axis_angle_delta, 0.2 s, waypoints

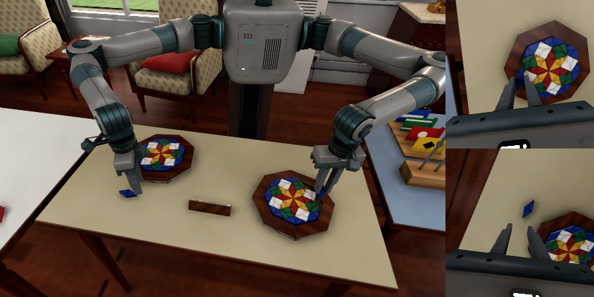R 612 -416 67, 0 1 -100, -98 -21 0, 40. L 621 168 71, 0 -1 -100, 7 -100 1, 23. Base. Camera 1112 -145 695, -73 0 -68, -1 100 1

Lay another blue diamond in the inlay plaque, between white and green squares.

right position: -0.8 -4.7 -0.9; rotation: -0.42 -0.24 -0.88 1.0
left position: 1.8 -0.4 -0.8; rotation: 0.04 -0.03 1.00 10.7; gripper: 0.1
base: 0.0 0.0 0.0
